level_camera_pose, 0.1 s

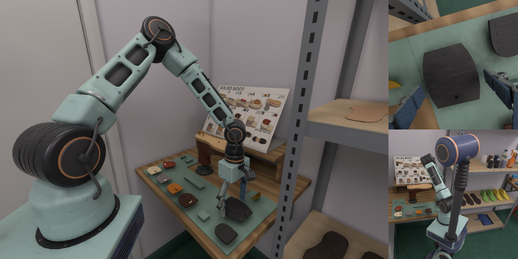R 124 465 514, 1 100 0, -78 1 -63, 107. Base. Camera 1284, -1 32 95, 100 4 0
R531616378501600500422501437107 B500500500

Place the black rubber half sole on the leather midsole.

R531616378501600500422501438084
